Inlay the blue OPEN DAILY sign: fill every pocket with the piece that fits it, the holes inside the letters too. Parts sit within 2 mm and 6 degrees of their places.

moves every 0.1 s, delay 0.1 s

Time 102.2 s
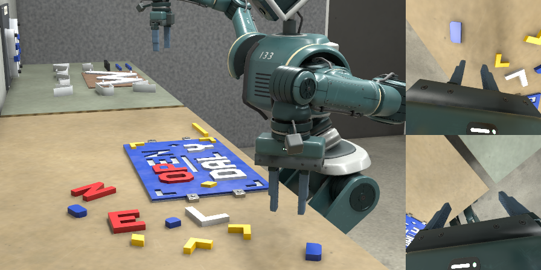C515 R461562754500600500524500597110e529527779 L535605477501600501405501530036e589564528

L516509468499494500500
L511510476499496500500
L506509485499498500500
L503507492
L501503496499499499500
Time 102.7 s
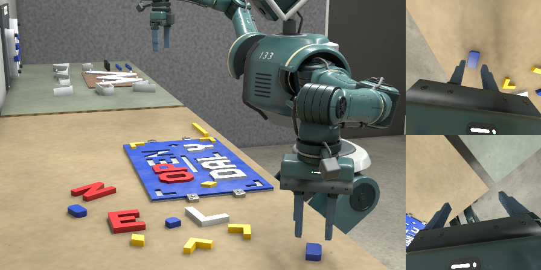C515 R461562754500600500524500597110e529527779 L543610463501600501402500522036e582566526

hold
hold
hold
L500505500
L499509500500500501500
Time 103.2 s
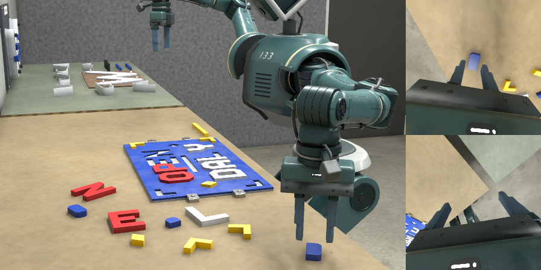C515 R461562754500600500524500597110e529527779 L543610463501600500402501521036e581566526

L499510500
L500508500
L500506500
hold
L500501500
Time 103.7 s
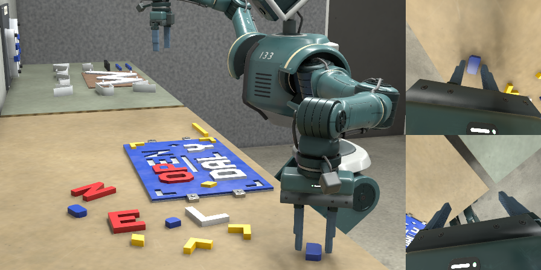C515 R461562754500600500524500597110e529527779 L542615463500600500402500521036e582566526

L500500500500500500483
hold
hold
hold
hold
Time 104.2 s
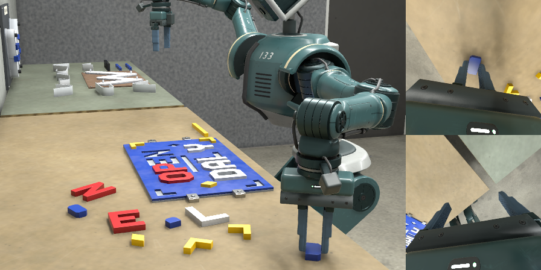C515 R461562754500600500524500597110e529527779 L542615463500600500402500521024e582566526

hold
L500495500500500500494
L500489501500499500500
L498482508500495500500
L495477516500490500500
L492479526500484500500
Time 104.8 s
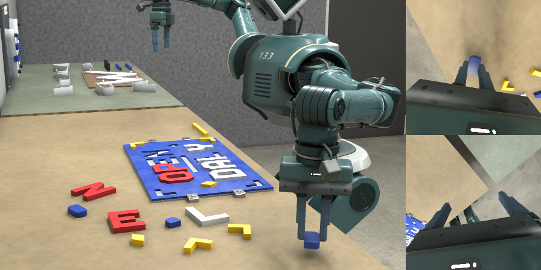C515 R461562754500600500524500597110e529527779 L542609465500600500401500516024e583566526

L489485535501479500500
L486491543501474500500
L485495549501470500500
L484498552501469500500
L484500552501468500500
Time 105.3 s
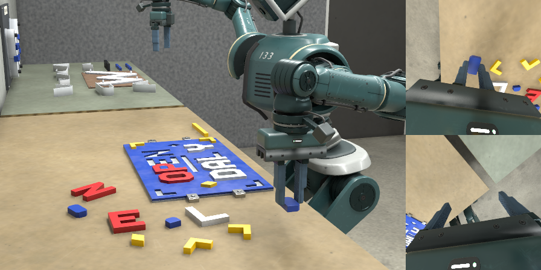C515 R461562754500600500524500597110e529527779 L534602487501600499405500470024e594563529

L483501552501468500500
L483501551501469500500
L483501551501469501500
L483501552501468501500e494504497
L483500552501468500500
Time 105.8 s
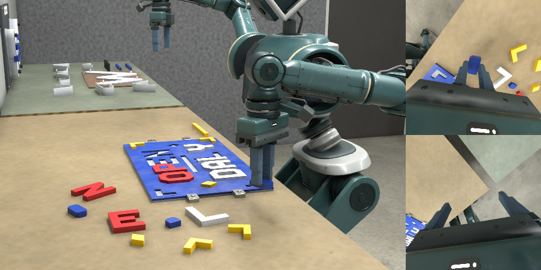C515 R461562754500600500524500597110e529527779 L525602515500600499439500421024e597562531

L483500551501469500500
L484502551501468500500
L484503551501468500500
L485505547500471500500
L486507542500473501500
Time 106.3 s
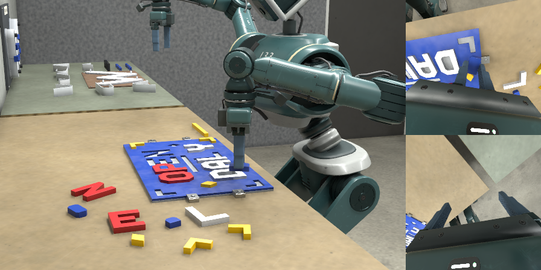C515 R461562754500600500524500597110e529527779 L516603543501600499493500400024e588564528

L488510534501478501500
L492511526501484500500
L495510516500490500500
L497508508500494500500
L499504503
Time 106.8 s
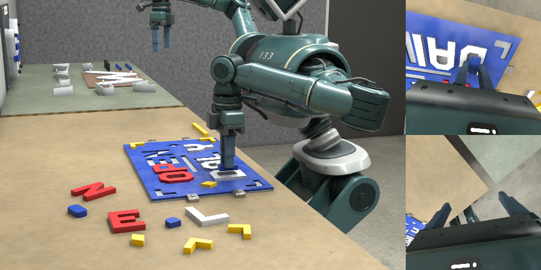C515 R461562754500600500524500597110e529527779 L511608558500600499525499403024e577567525

hold
hold
L500500501
hold
L499502501500500501500
L500505500
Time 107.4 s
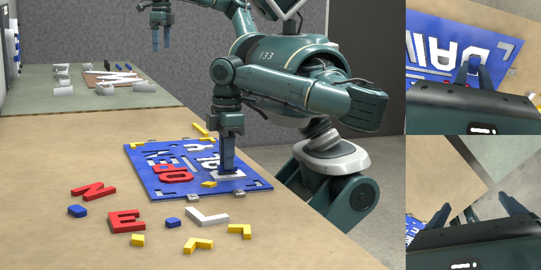C515 R461562754500600500524500597110e529527779 L511609559500600500526499403024e576568525

L500506500
L500505500
L500505500
L500505500
L500504500
